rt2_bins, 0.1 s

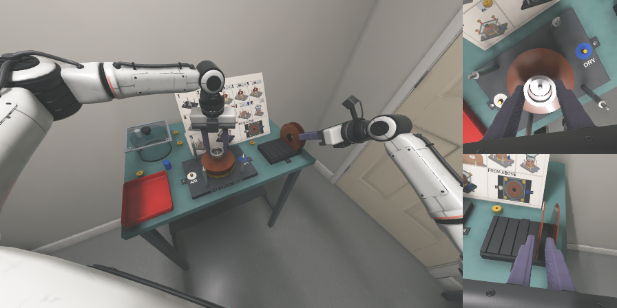R 690 -139 988, 60 48 -64, 63 -78 0, 18. L 534 176 980, 7 2 -100, 26 -96 0, 50. Base. Head 15 45. Camera 149 20 1369, 69 18 -71, 25 -97 0

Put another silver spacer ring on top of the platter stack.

0 131 130 125 128 128 128 219 129 127 124 128 128 128 173 128 128 128 128 128
